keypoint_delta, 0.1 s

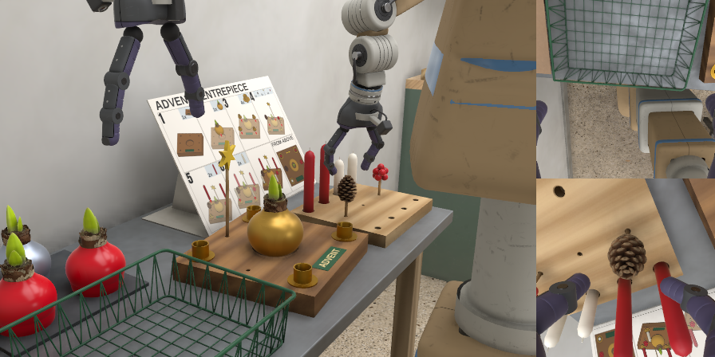R 163 328 1084, -11 97 24, -91 0 -41, 58, tips 0 -38 146, 0 37 147. L -120 126 602, 0 100 0, 46 0 89, 126, tips 0 75 146, 0 -74 147. Base. Camera 464, 0 31 95, 100 0 0

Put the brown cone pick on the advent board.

R499500500503499502495499499t500500500i500501500 L500500500501500500501500500 B500500500
